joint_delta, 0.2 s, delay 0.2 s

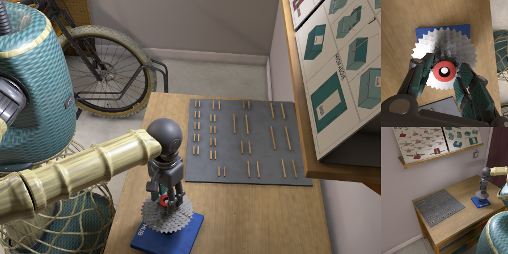R joints 134 64 50 120 106 82 -9, 611 -342 171, 0 0 -100, -85 53 0, 49. Torso joints 612. Camera 766 -997 1044, -10 73 -67, 99 15 1

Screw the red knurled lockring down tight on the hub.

R473507534499495518032500
